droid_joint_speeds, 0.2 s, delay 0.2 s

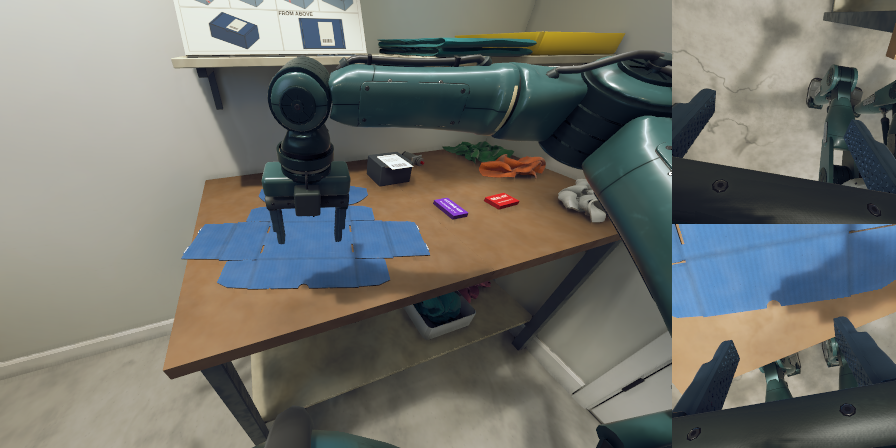R joints 112 19 -93 98 105 -89 82, 430 -17 142, 13 2 -99, -5 -100 -3, 81. L joints 32 119 -7 118 125 -100 21, 269 411 215, 0 0 -100, 0 -100 0, 110. Torso joints 248. Base. Head -9 36. Camera 116 -13 391, 80 -12 -59, -15 -99 0

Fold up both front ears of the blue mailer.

[-0.20, 0.77, -0.24, 0.55, -0.71, 0.34, 0.01, 0.54, -0.01, 0.00, 0.01, 0.00, 0.00, 0.00, 0.00, 0.00, 0.000, 0.000, 0.000, 0.00, 0.00, 0.00]
